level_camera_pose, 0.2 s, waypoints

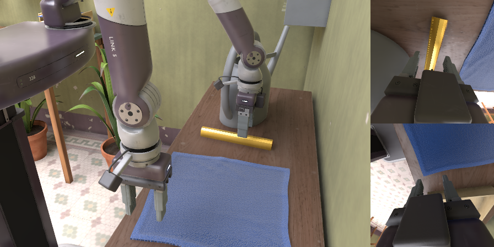R -78 437 458, -1 100 0, 97 1 -26, 51. L 178 468 829, 0 100 0, -38 0 -92, 62. Base. Camera 518, 0 48 88, 100 1 0
R480609365499600500597501474051 L544617457500600500462500408062 B500500500

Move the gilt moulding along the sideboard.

L544622457500600500462500408062
